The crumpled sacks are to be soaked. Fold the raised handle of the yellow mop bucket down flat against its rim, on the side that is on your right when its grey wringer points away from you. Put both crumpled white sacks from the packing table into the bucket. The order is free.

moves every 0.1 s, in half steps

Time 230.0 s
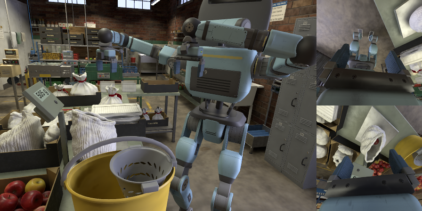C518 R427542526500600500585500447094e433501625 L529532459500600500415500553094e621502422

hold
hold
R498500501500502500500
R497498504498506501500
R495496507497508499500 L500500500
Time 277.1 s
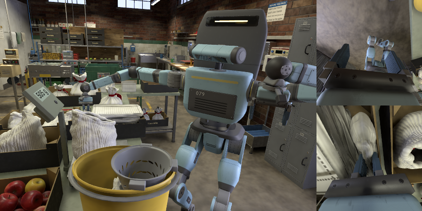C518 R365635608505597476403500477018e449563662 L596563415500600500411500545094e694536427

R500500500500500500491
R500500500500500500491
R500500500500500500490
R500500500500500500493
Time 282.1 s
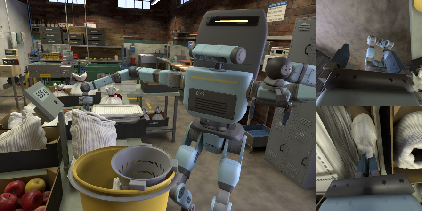C518 R365634608505597476403500477007e449563662 L596563415500600500411500545094e694536427

R499458503
R499442507
R497430511
R496426514e510506510 Le499500498
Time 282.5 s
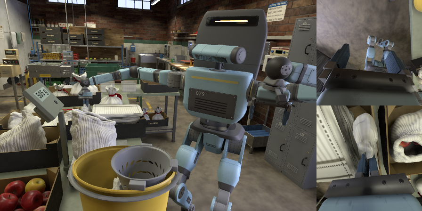C518 R365622610505597476403499477006e451562664 L596563415500600500411500545094e694536427

R497426515
R497424515
R498424513
R499420507
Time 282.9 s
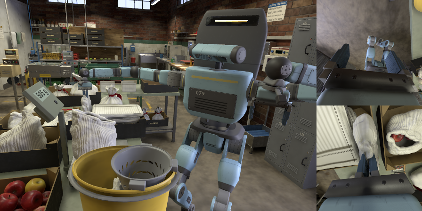C518 R364605613505597476403500477006e453563666 L596563415500600500411500545094e694536427

R501418502
R504420495e494504492
R504424491e490504490
R504438491e490500490
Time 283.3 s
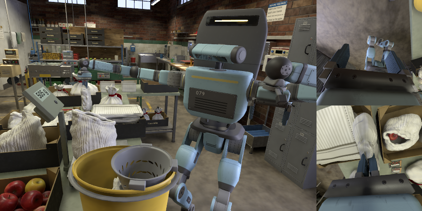C518 R365587612505597476403499477006e451563664 L596563415500600500411500545094e694536427

R503456494
R502476495
hold
hold
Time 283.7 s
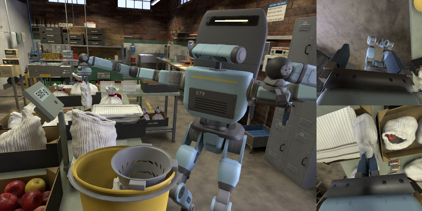C518 R365581611505597476403500477006e450563663 L596563415500600500411500545094e694536427

hold
hold
R508486482500502500500
R516470462
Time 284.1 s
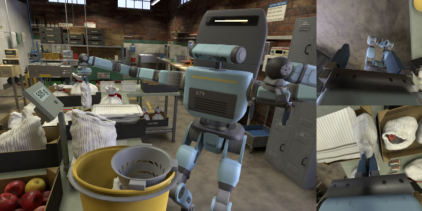C518 R366580610505597476403500478006e450563663 L596563415500600500411500545094e694536427

R525454444499502498500
R530446432499504498500
R532440424500504500500
R534440423502504499500
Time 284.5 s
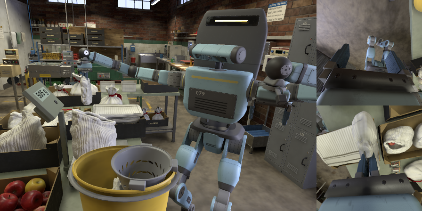C518 R372568595505597476402500480006e447561659 L596563415500600500411500545094e694536427

R533440421501504497500
R533438421499504498500
R533438421
R533440421499504498500
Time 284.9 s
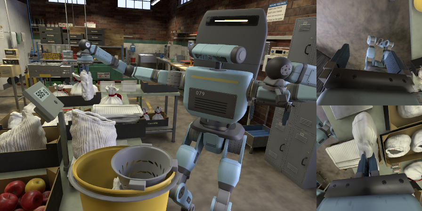C518 R380555578505597476401501483006e440559649 L596563415500600500411500545094e694536427

R532444420
R533448417499504498500
R535454413e474478443
R536462411500504500500e473476442
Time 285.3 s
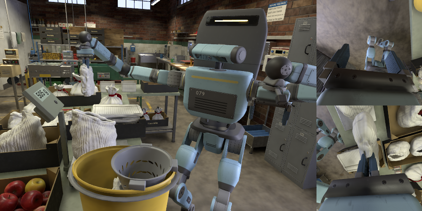C518 R388543559505597476401502486006e434555637 L596563415500600500411500545094e694536427

R537466408500504500500e477476440
R536476406501504497500
R535482404499504498500
R534490403499504498500
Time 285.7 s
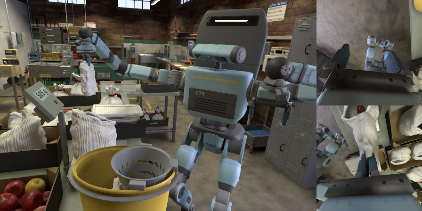C518 R396537538505597476401503489006e429551623 L596563415500600500411500545094e694536427

R534498403
R534502403500504500500
R534504403500504500500
R536506402499504498500
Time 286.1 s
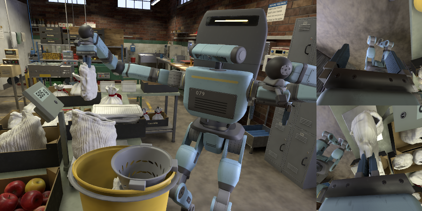C518 R404537516505597476400503492006e426548607 L596563415500600500411500545094e694536427

R536506402e496482432
R534506403499504498500
R534504403
R535506400500504500500
